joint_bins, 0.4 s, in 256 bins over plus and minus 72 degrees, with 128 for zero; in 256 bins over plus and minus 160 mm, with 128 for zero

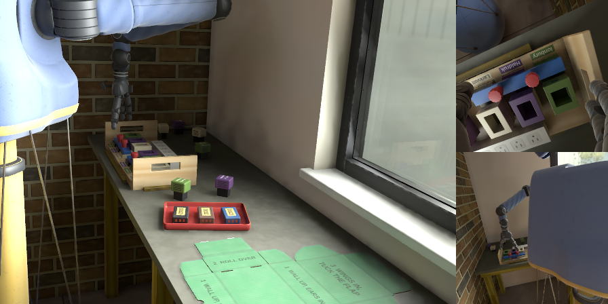R joints 98 30 -112 124 -71 -4 167, 583 -85 1006, 0 1 -100, 97 26 0, 152, tips 0 -92 177, 15 89 178, -15 89 178. Torso joints 843. Base. Camera -1278 -1197 1518, 91 31 -28, 33 -94 6

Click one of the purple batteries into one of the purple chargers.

131 129 129 124 127 133 111 217 128 141 128 128 114 128 128 114 128 128 128 128 128
